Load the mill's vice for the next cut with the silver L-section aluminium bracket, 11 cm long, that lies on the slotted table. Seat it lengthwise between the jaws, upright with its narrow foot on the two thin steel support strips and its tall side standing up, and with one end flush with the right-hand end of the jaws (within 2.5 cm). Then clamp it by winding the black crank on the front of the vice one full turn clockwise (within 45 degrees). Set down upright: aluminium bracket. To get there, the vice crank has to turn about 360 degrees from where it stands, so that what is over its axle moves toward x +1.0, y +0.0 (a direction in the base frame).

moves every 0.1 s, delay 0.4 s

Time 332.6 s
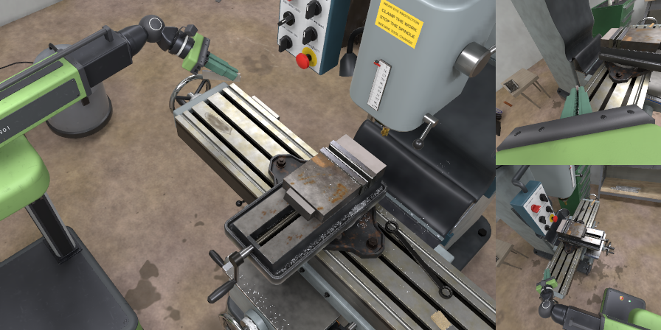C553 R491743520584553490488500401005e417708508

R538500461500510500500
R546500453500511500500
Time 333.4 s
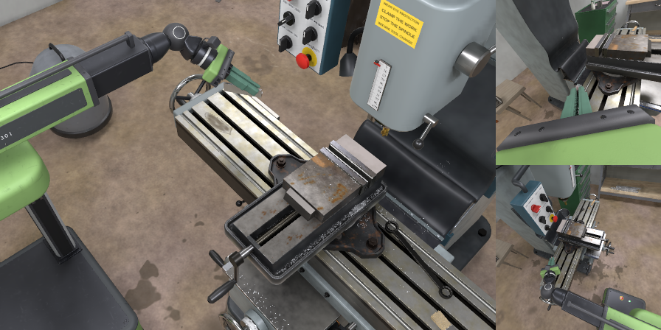C553 R510744500581553476472500404005e436708500

R548499448500513500500
R548499448500513500500
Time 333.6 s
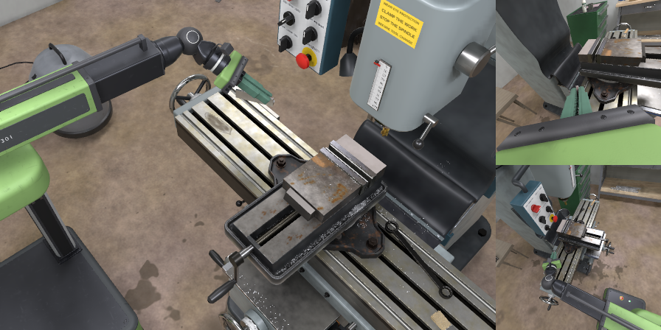C553 R518744492579553470465500406005e445708497

R549499449500513500500
R549499449500512500500
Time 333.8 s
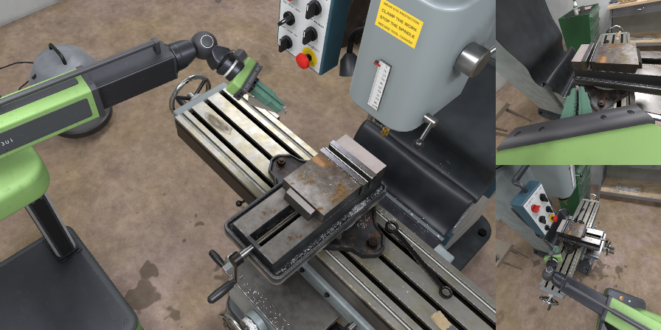C553 R526744483577553464458500409005e454708494

R549499449500512500500
R548499449500512500500
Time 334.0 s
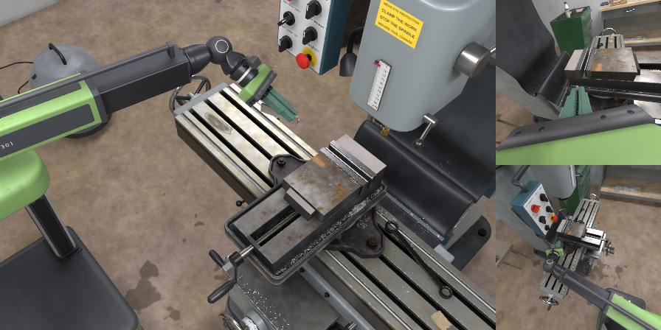C553 R536744473573553457450500414005e463708490

R548499450500513500500
R548499450500513500500
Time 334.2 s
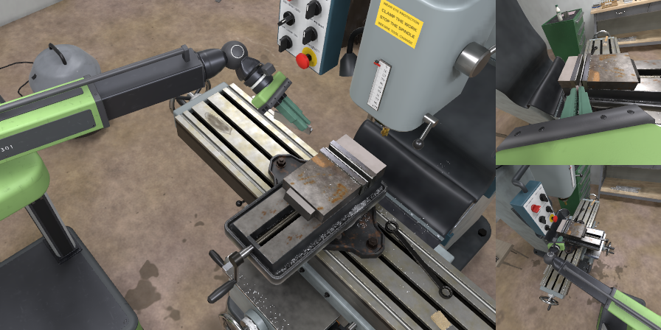C553 R543744467571553453445500416005e473708486

R547499451500512500500
R542499455500511500500
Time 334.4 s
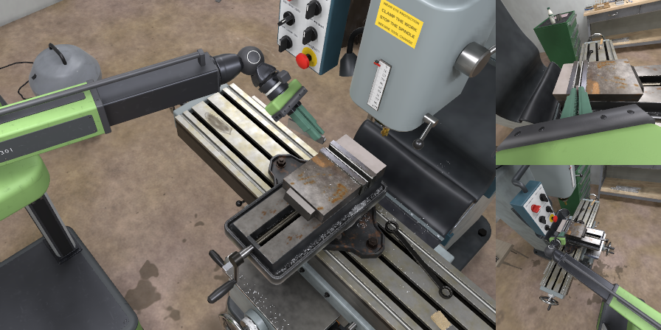C553 R553744456566553447438500421005e483708482

R536499462500509499500
R526499473500507500500
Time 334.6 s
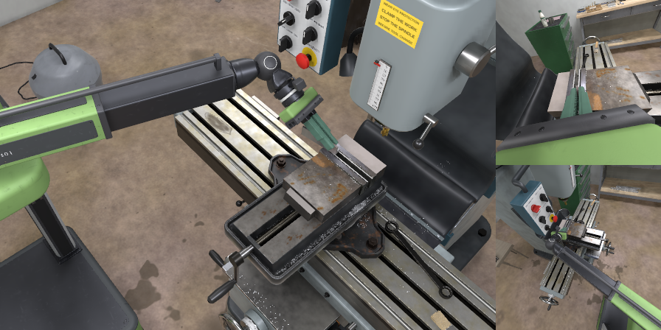C553 R561744448562553442432499426005e493708478

R516499483
R508499492500502500500
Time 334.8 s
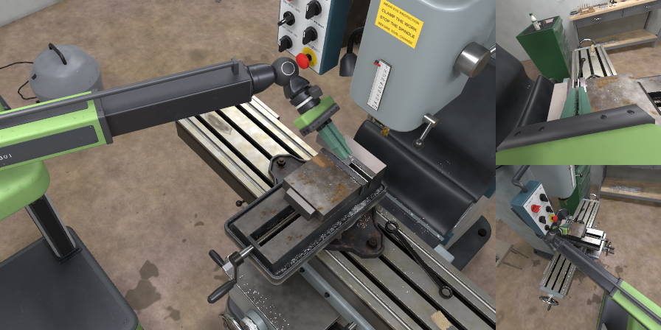C553 R566744442559553439429499430005e503708474

R503499497
hold
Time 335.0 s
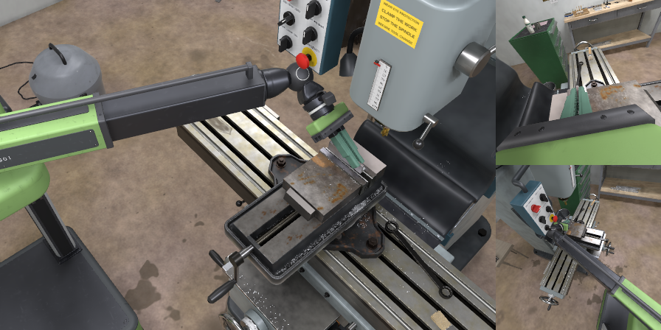C553 R571744437556553437426500433005e510708471

hold
hold
